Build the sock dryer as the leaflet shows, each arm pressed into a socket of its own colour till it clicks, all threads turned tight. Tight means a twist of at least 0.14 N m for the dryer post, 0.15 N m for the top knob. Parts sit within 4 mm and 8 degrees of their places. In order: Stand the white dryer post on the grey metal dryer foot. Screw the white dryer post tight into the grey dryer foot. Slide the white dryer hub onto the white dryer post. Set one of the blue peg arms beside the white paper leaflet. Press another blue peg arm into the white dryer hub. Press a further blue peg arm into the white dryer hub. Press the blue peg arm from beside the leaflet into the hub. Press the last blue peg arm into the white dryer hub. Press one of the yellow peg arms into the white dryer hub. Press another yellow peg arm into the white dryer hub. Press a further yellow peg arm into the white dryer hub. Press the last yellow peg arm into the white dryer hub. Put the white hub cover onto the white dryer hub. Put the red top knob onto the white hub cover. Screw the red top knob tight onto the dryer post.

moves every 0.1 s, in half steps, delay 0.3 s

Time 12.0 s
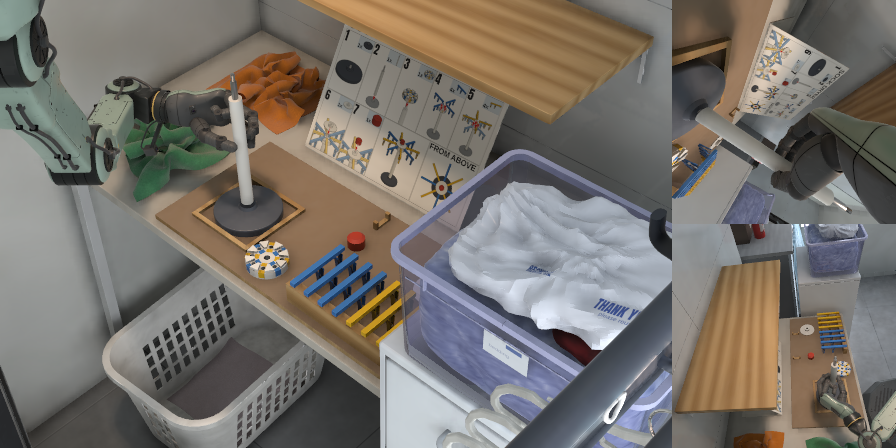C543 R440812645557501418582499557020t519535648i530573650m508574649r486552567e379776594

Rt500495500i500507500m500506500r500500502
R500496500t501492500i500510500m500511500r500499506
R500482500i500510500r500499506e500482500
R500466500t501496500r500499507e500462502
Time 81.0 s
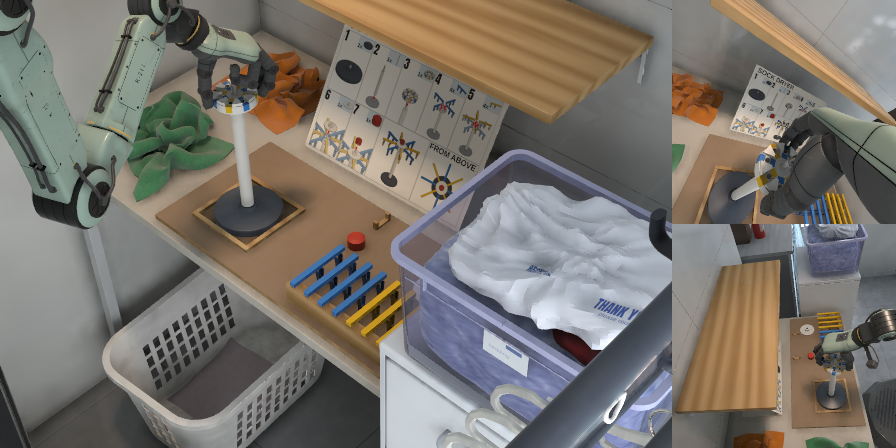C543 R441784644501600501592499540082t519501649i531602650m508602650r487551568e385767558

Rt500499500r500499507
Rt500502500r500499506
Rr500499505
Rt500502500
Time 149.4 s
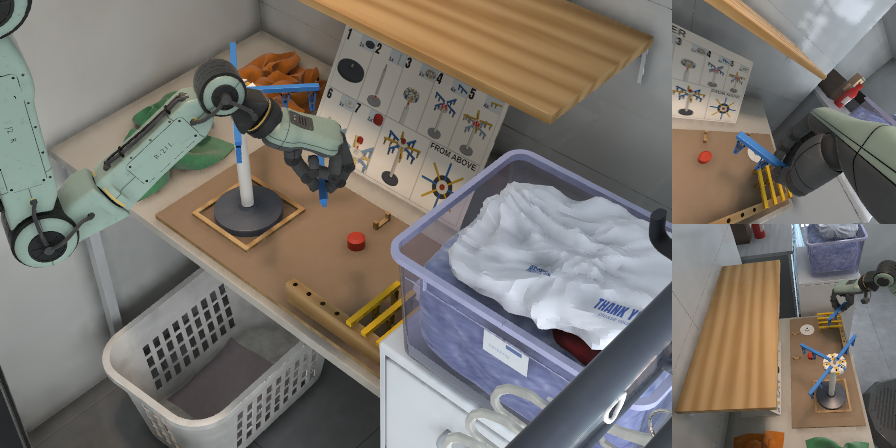C543 R479781582511599501598489518006t520543648i530568649m509567649r487550568e376769540

R418450591502424502500
R413464594502424504500
R411480596502424504500
R411494598502424504500
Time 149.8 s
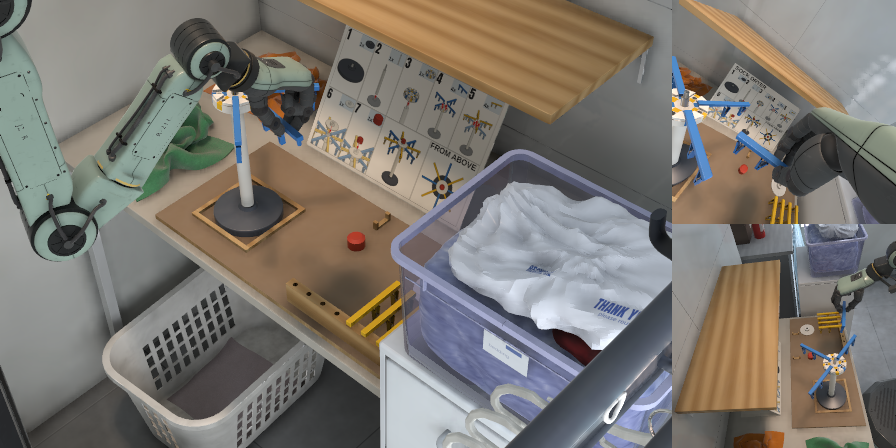C543 R464764599509599506573489568006t520543648i530568649m509567649r487551567e383769544

R411510596502430504500
R415522594502440502500
R422536585502456502500
R433546572502474504500
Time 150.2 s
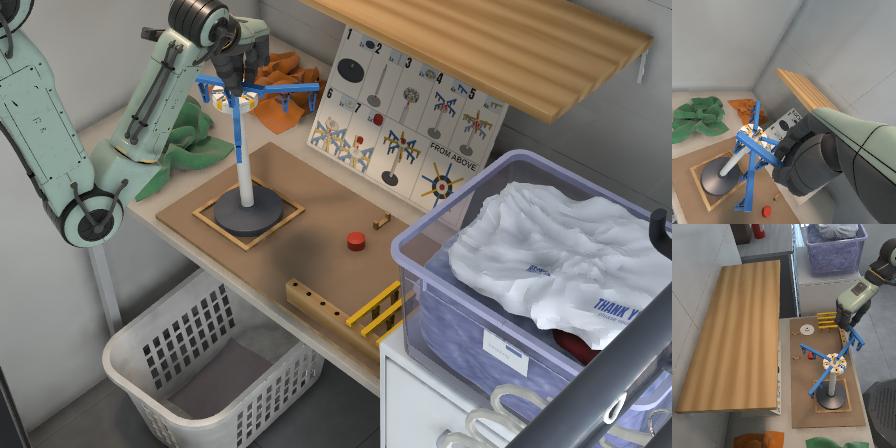C543 R444759619504600509524490596006t520543648i530568649m509567649r487551567e391768550

R455550547502488504500
R474546526
R489536513
R498528504502500500500
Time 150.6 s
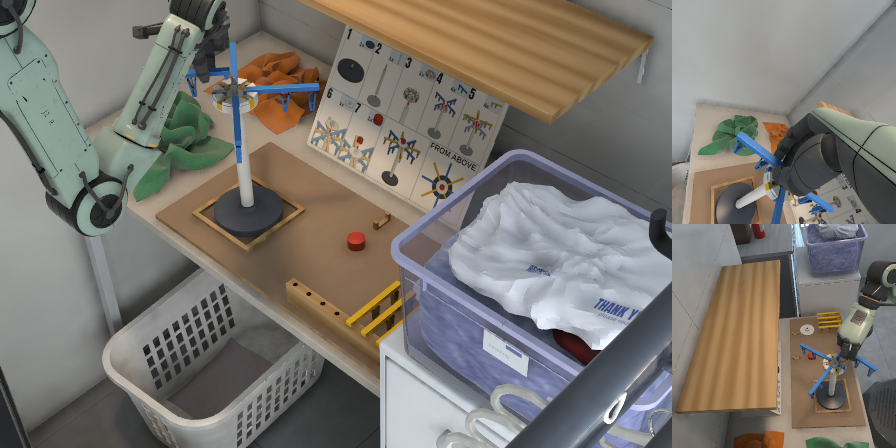C543 R427766638500600509491491599006t520543648i530568649m509567649r487551567e390767555

R500520500
R500514500
hold
hold
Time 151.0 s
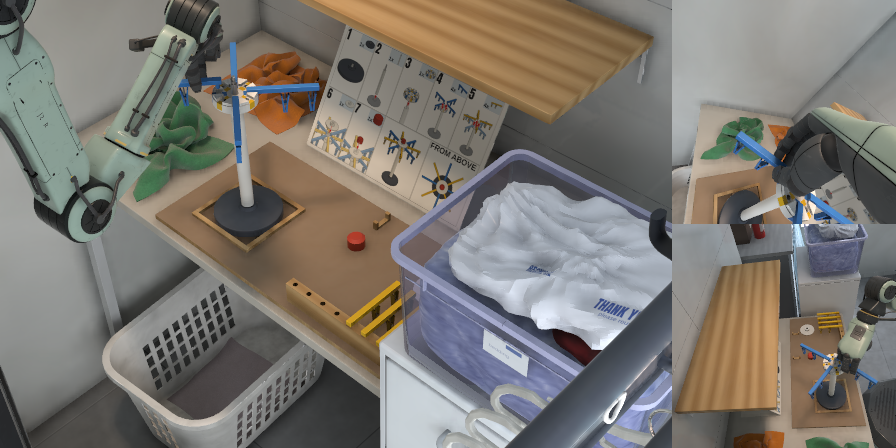C543 R424775641499599510489490599006t520543648i530568649m509567649r487551567e386768551

hold
R500500506490494501500
R499500508482490503500
R501504508486492503500
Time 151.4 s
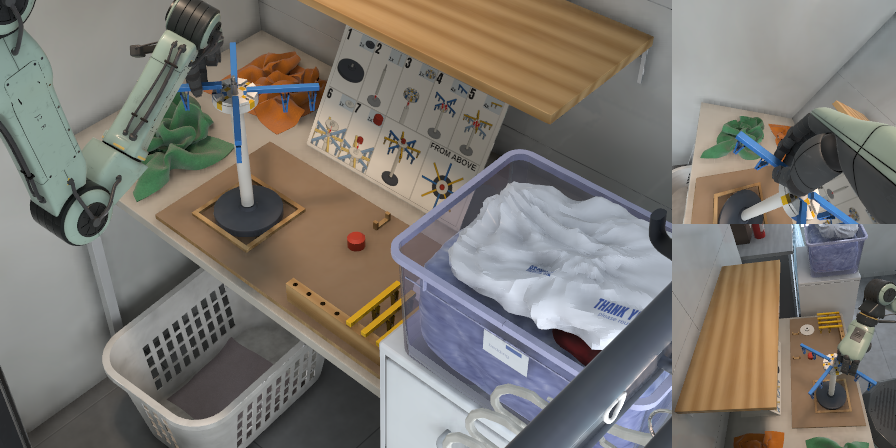C543 R424776641499599510489490599006t520543648i530568649m509567649r487551567e386768550

R502508504
R500512498
R498510496
R498506498
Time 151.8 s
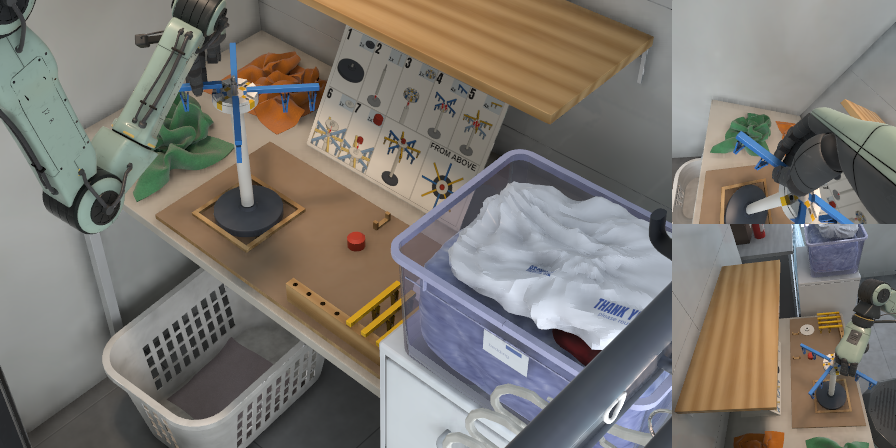C543 R424777642497600501484498599006t520543648i530568649m509567649r487551567e390767556

hold
hold
hold
hold
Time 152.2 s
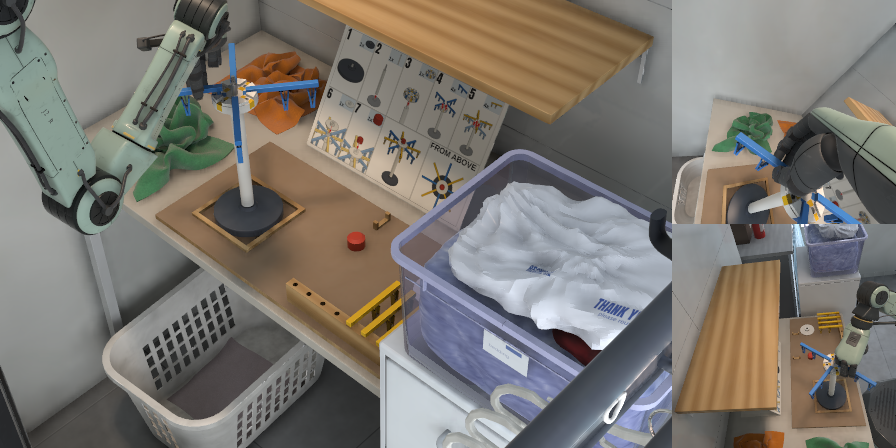C543 R424779642497600501484498599006t520543648i530568649m509567649r487551567e389767555

hold
R500504500
R500512502
R500520502
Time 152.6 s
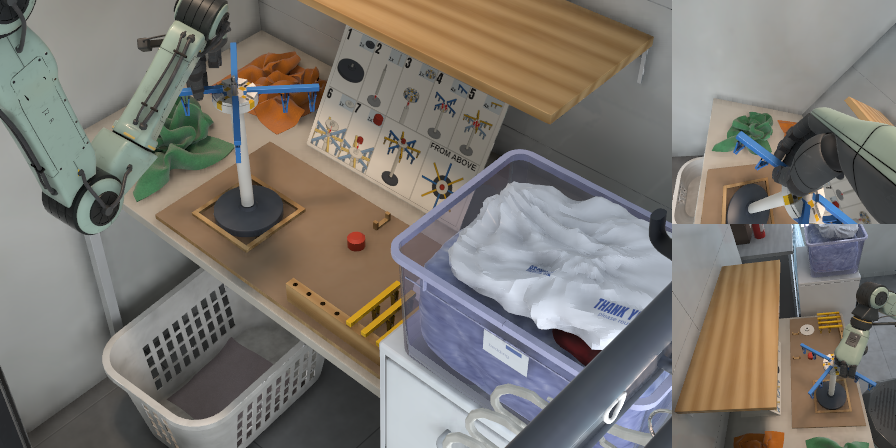C543 R424779642497600501484498599006t520543648i530568649m509567649r487551567e389767555

R500526500500500502500
R500526498
R502528498
R502528500
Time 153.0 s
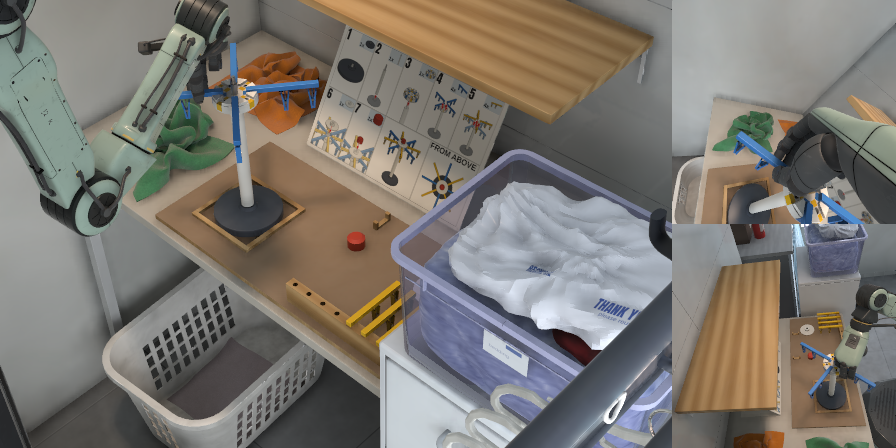C543 R424781642497600501484499599006t520543648i530568649m509567649r487551567e389768555

R502524500t502527489m498487494r500501500
R502508500
R502494500
R501494508498512500500
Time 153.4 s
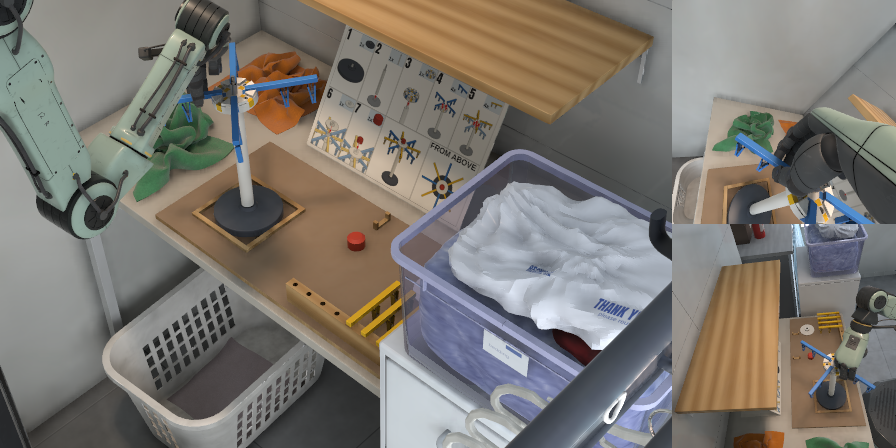C543 R423783642497600502484497599006t521543648i530568649m509566648r487551567e388768554

R501496514498526500500
R502498522500544500500
R504500528502554500500
R504500524500544500500
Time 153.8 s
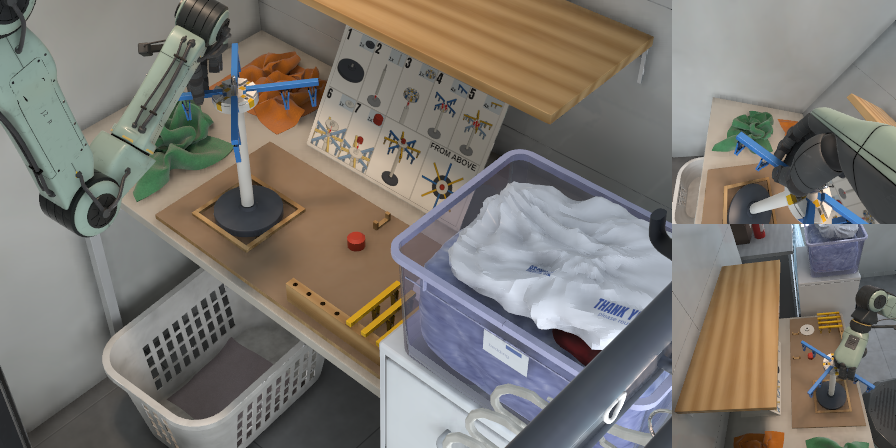C543 R423782643497600501490499599006t520542648i530568649m508567649r487552567e388768554

R505500516500528500500
R503500508
R500500502500504500500
hold
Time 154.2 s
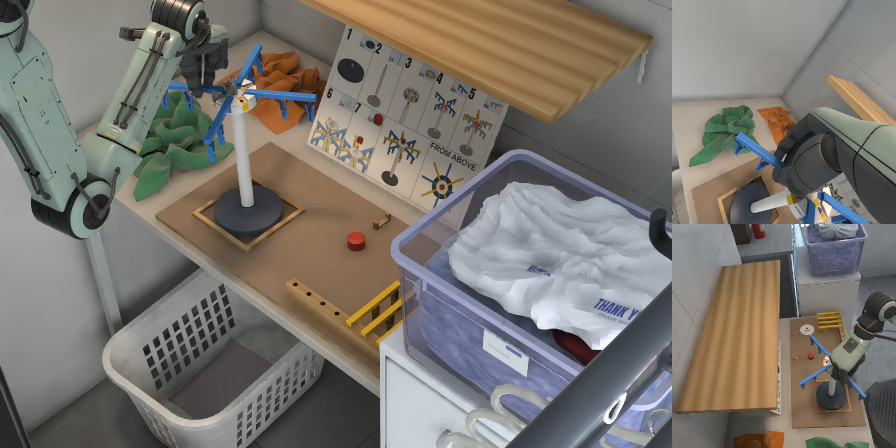C543 R424782648497600501521499598006t520543648i530568649m508567649r487552567e386768554

hold
hold
Rt502521492i498490496m499490495
Rt501507498i499497499m500496499
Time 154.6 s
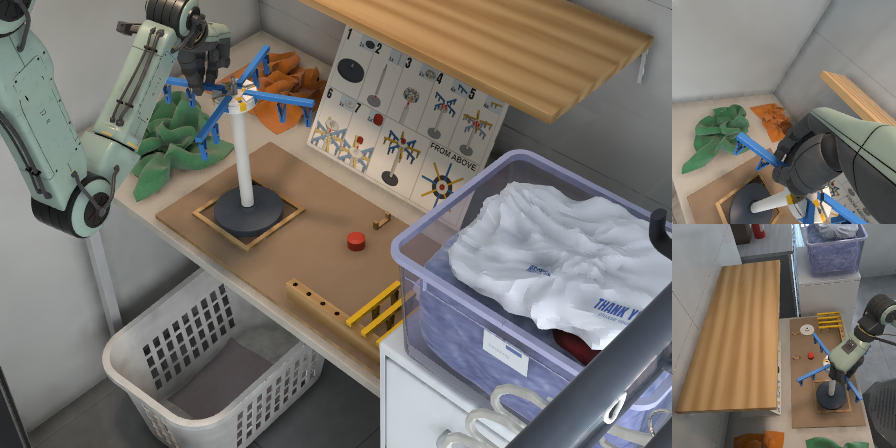C543 R424781649497600502527499596006t520543648i530568649m508567649r487552567e385768554

R500500498t500499500i500501500m500501500
hold
Ri500501500m500501500
Rt500500499i500501500m500501500
Rt500498500i500503500m500503500
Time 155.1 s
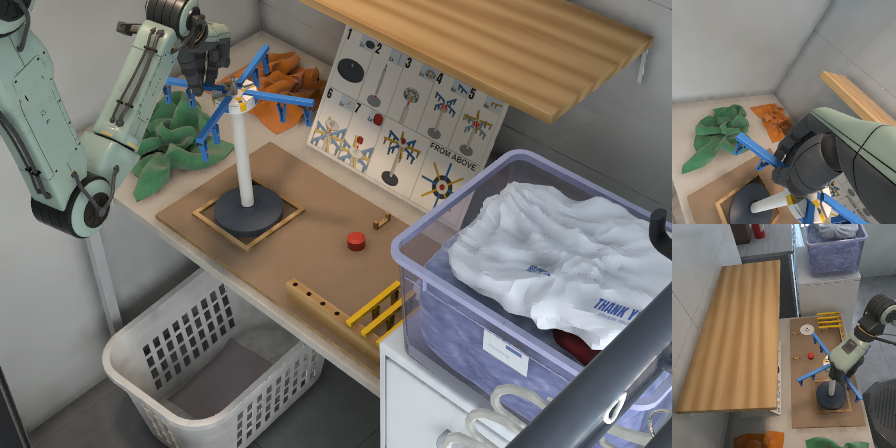C543 R424781649497600502527499596009t520541648i530570649m508568649r487552567e385768554

Rt500497500
R500498500
R500486500t500499500m500503500r500498504
R502470498i500501500m500503500r500499506
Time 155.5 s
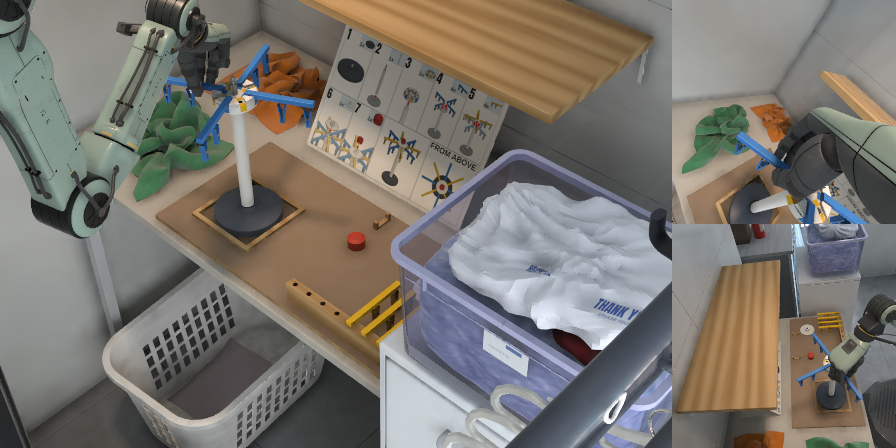C543 R424782649497600502527499596013t520539648i530572649m508570649r487552567e385768554

R507450488t500500501i500502501m500503501r500499506
R514438469500502500500r500499507
R530452436500512502500r500499506
R547478407498522502500r500499505
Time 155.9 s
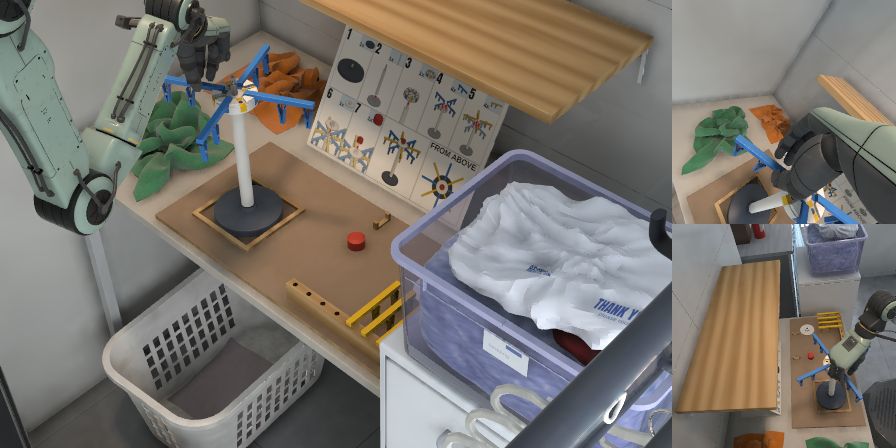C543 R425777649497600502527499596017t520538648i530573649m508574649r487550572e386768555

R558506392498536502500r500499503
R564526388498550502500
R568540390496558500500
R569548395494562500500
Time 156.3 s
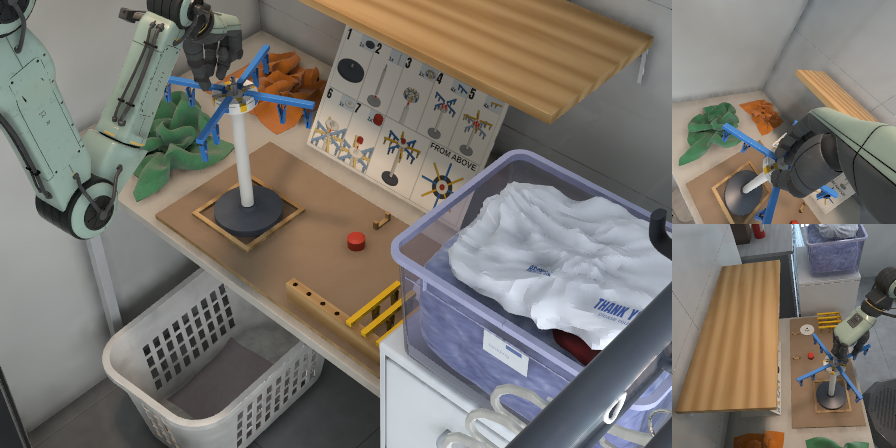C543 R433769633496600503538499592018t520537649i530575650m508575650r487549579e387768553

R573554399494564498500
R575556401494564496500
R577560403494564496500
R579562407494564496500
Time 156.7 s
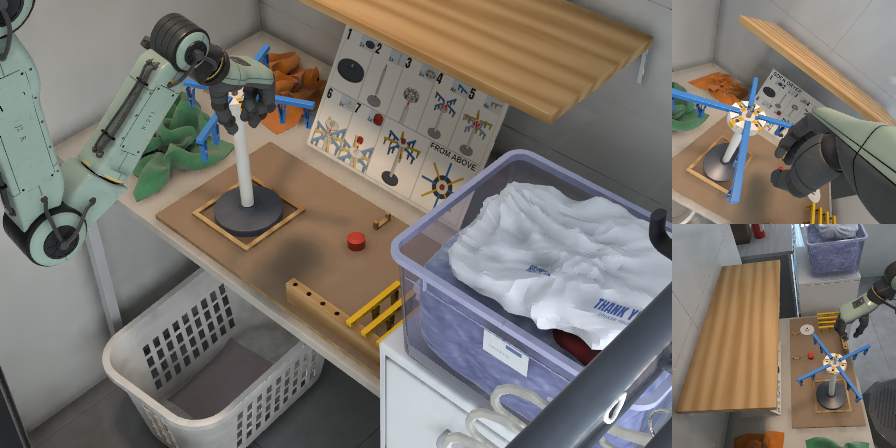C543 R448777610496600503574501567018t520537649i530575650m508575650r487548580e377769541

R578564411492564493500
R580566413493564491500
R582566415495562492500
R584568418495562492500
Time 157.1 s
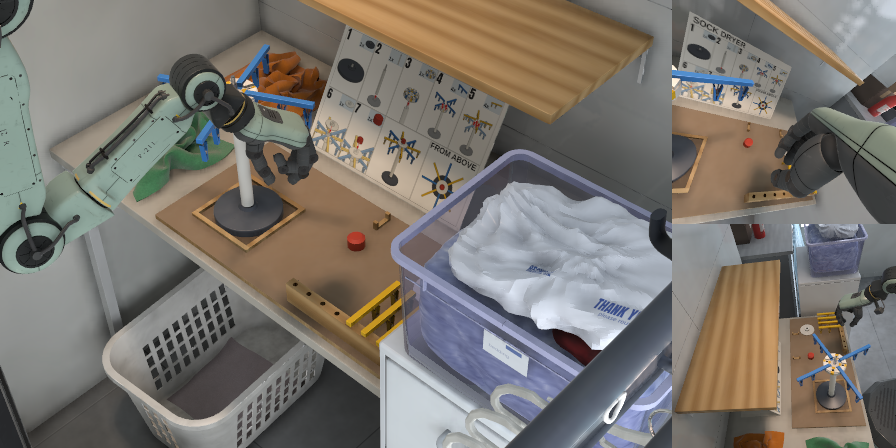C543 R465790589498600501597501525018t520537649i530575650m508575650r487548580e370769537

R588570422495564490500
R587570426495562490500
R585570432495558492500
R583568436497554492500
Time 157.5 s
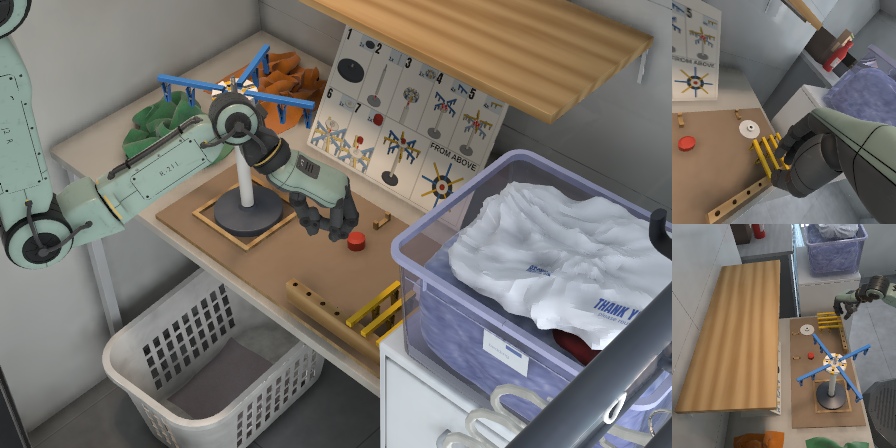C543 R483805571502600498597497478018t520537649i530575650m508575650r487548580e374769539

R580568441496542494500
R576568447496530494500
R565564456498518496500
R550558467500508496500
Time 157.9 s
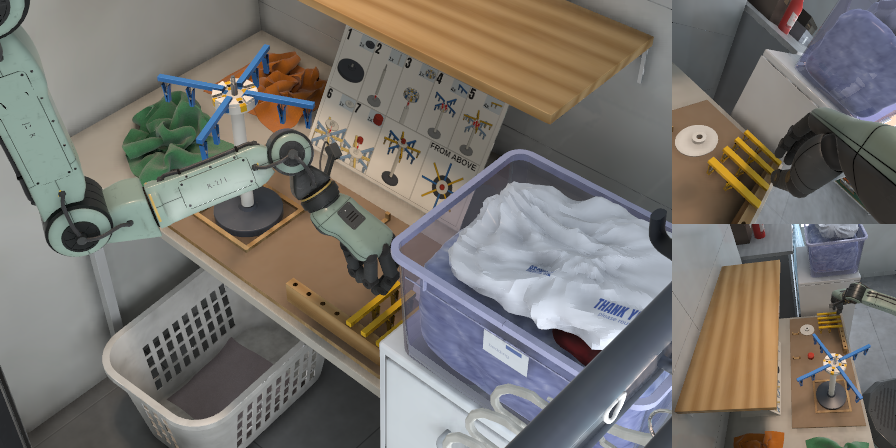C543 R502820556506600494580492440018t520537649i530575650m508575650r487548580e388768545

R531548480
R515536491498502498500
R504522496
hold
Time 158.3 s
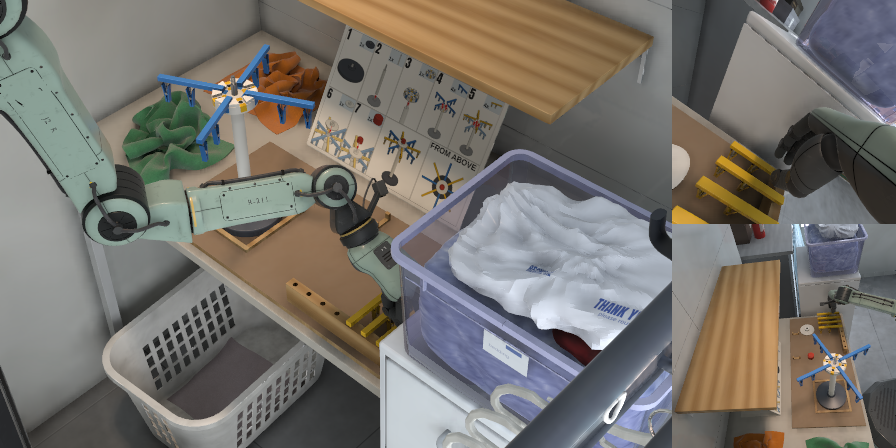C543 R515833547507600494572491431018t520537649i530575650m508575650r487548580e403766548

hold
R500502500
R502504498
R502506498
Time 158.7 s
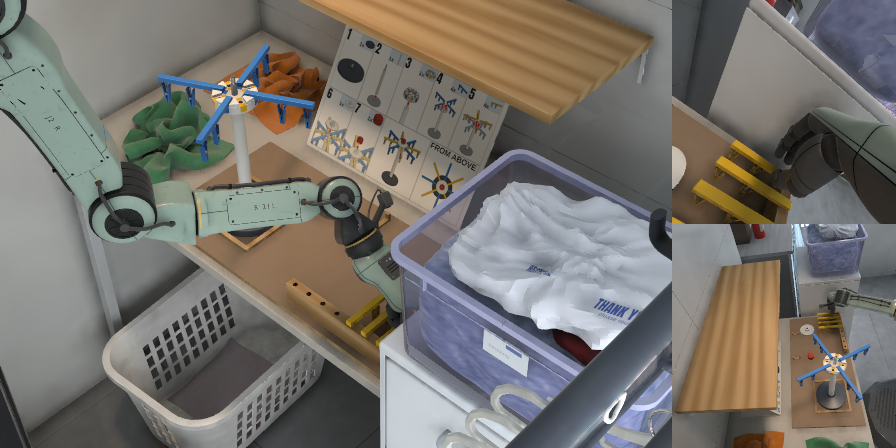C543 R516837547507599493571490431018t520537649i530575650m508575650r487548580e405765548

R502518498
R500528498500502498500t500502500i501497500m500498500
R502524498500506498500t500505500i501494500m500495500
R504512498500512500500i500494500m500495500
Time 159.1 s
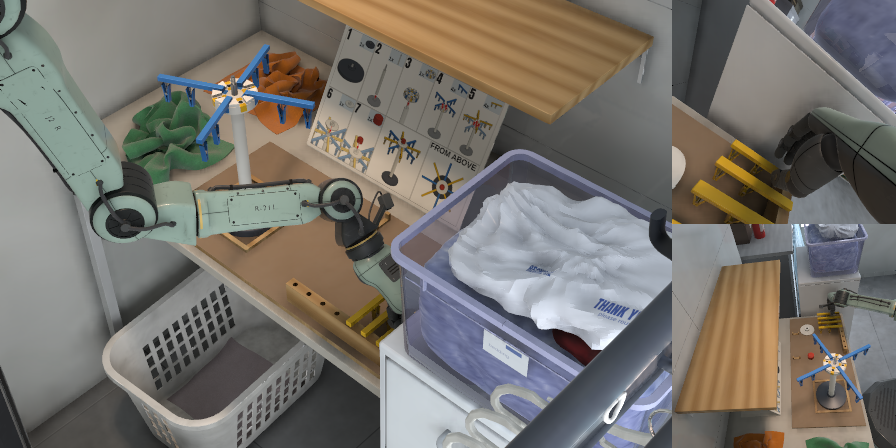C543 R516838546507599493571490431018t520537649i530575650m508575650r487548580e406765548

R504506498500510500500t499505500i500493500m500494500
R500506498500506500500t499500500i500493500m500494500
Rt501506498i499496498m500497498
Rt502519493i498493496m499493496r500501497
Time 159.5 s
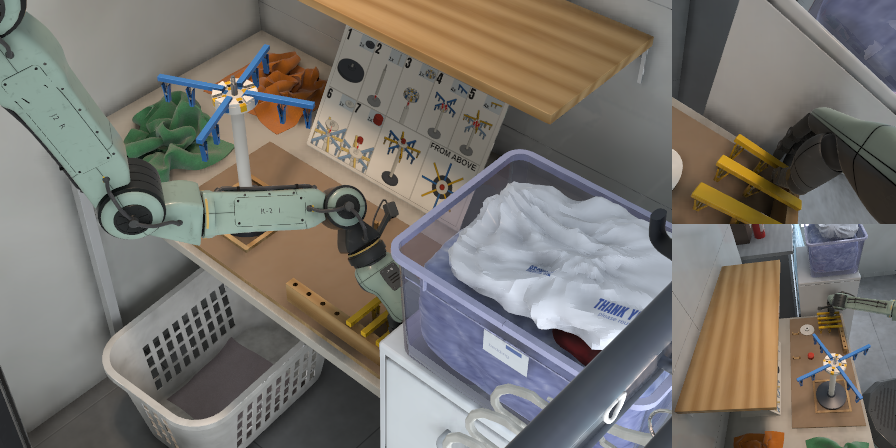C543 R517843546508599492567489427010t520541649i531570651m508571650r487548580e409764549

Rt504532487i497490494m499489493r500500496
Rt504532486i497486494m499487493
R500498500t504530487r500500497
R500488500t504530488r500500497
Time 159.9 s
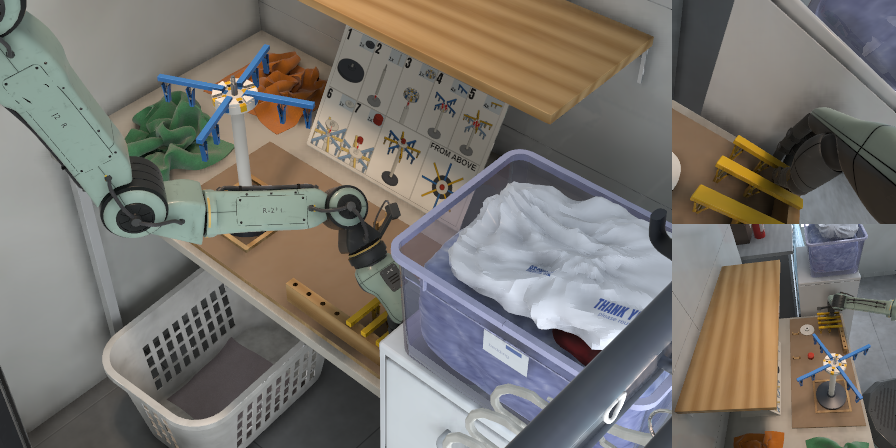C543 R517843546507599492566489426007t519542648i531567650m508568649r487549578e410764550

R500472502r500500497
R496450506r500500497
R487432511500498500500r500501497
R474422522502490500500
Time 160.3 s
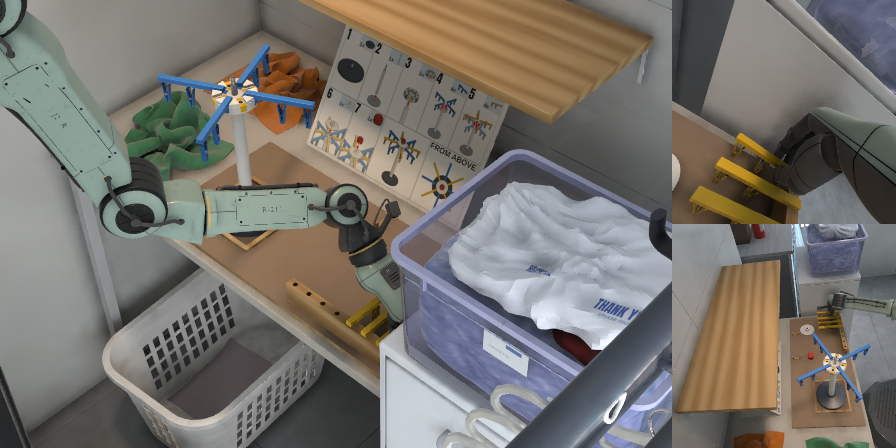C543 R517841546507599492566489426006t520543648i530568650m509568649r487549574e409764549

R464420534502482500500r500501497
R457422539504474500500
R455426543504462498500
R453430547504452498500r500501498
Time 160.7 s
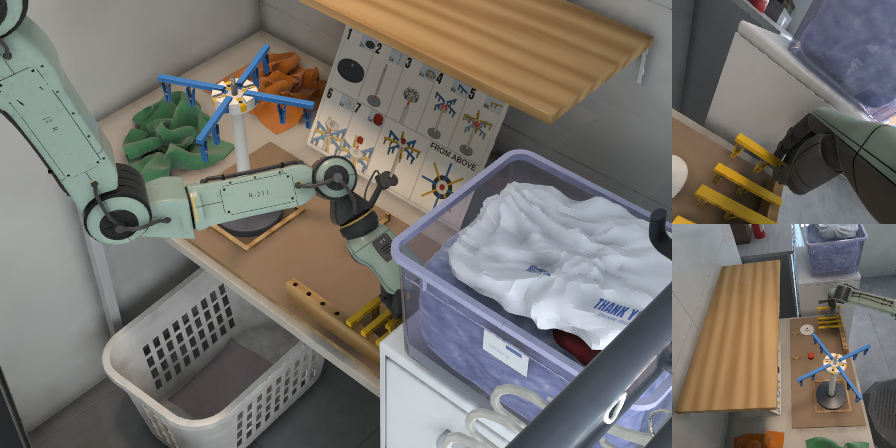C543 R513826549508599493570490429006t520543648i530568650m509569649r487549571e403766548

R446428552504442498500
R438424558506432496500
R432424561506426494500
R431424565506426494500
